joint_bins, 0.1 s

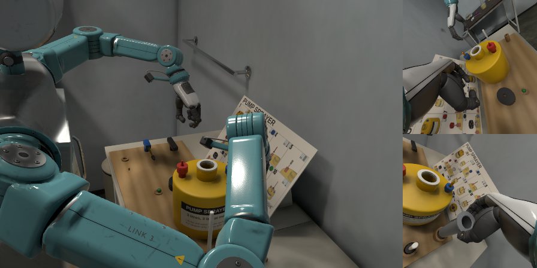R joints 70 39 -57 110 59 -78 26, 513 -121 231, 0 0 -100, 82 57 0, 51, tips 15 13 124, 24 80 125, 7 80 125. L joints 105 60 -100 103 113 -54 -34, 480 220 235, 0 0 -100, -36 93 0, 13, tips 17 -27 106, 18 -66 107, 6 -43 74. Torso joints 329. Base. Camera 143 -644 696, 36 81 -47, 92 -39 5

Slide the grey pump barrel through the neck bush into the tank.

137 125 131 126 135 120 128 97 128 128 128 128 128 128 128 128 128 128 128 128 128 128 128 128 33 128 128 128 128 128 128 128 128 128 128 128 128 128
